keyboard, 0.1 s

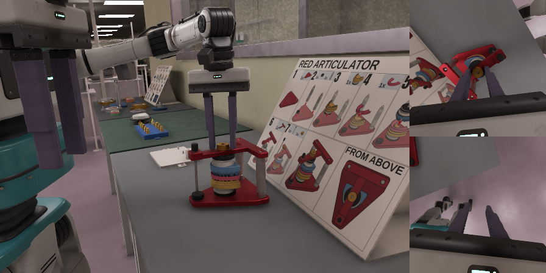R -177 100 355, 0 100 0, -13 0 -99, 43. L 28 195 678, 0 100 0, -98 0 18, 36. Base. Camera 1238, -2 25 97, 100 7 0

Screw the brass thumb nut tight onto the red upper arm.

L> q13
